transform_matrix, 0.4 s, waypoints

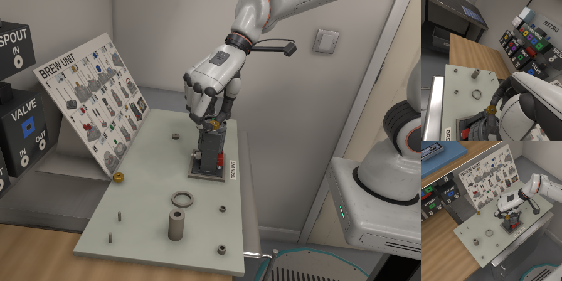R 551 89 1006, 0 0 -100, 55 83 0, 7, tips 21 46 154, 27 84 156, 9 63 99, -14 59 88, -31 57 79. Base. Camera 497 716 1342, 7 -86 -51, -98 -15 12
matrix: -0.834 0.551 0.001 0.551 0.551 0.834 -0.001 0.089 -0.001 0.000 -1.000 1.006; gripper: 0.007; thumb: 0.021 0.046 0.154; index: 0.027 0.084 0.156; middle: 0.009 0.063 0.099; ring: -0.014 0.059 0.088; little: -0.031 0.057 0.079
base: 0.000 0.000 0.000

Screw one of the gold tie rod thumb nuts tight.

matrix: -0.833 0.554 0.001 0.551 0.554 0.833 -0.001 0.089 -0.001 0.000 -1.000 1.006; gripper: 0.016; thumb: 0.021 0.040 0.154; index: 0.029 0.090 0.156; ring: -0.014 0.059 0.087; little: -0.030 0.057 0.079
